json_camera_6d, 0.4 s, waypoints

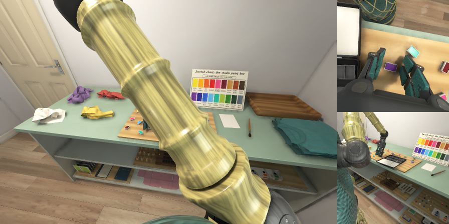R -113 92 775, -10 95 29, -96 -17 22, 46. Base. Head -40 36. Camera 572, 0 -81 -59
{"arm": {"position": [-0.113, 0.092, 0.775], "rotation": [-0.263, 0.257, -0.930, -0.960, -0.168, 0.225], "gripper": 0.046}, "base": [0.000, 0.000, 0.000], "head": [-0.697, 0.628]}

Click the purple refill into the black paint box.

{"arm": {"position": [-0.113, 0.091, 0.774], "rotation": [-0.263, 0.258, -0.929, -0.960, -0.168, 0.225], "gripper": 0.018}, "base": [0.000, 0.000, 0.000], "head": [-0.697, 0.628]}
